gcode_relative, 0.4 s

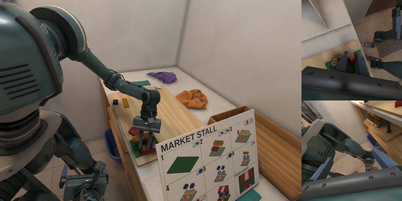R 191 -40 851, -48 77 -42, 87 36 -35, 110. L 394 77 864, -2 -44 -90, -100 6 0, 23. Base. Camera 413 -305 1361, -2 82 -57, 99 8 8

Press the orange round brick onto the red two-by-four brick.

T2 G91 G1 X0.4 Y-0.2 Z0.8 A0.0 B0.0 C0.0 S22.5
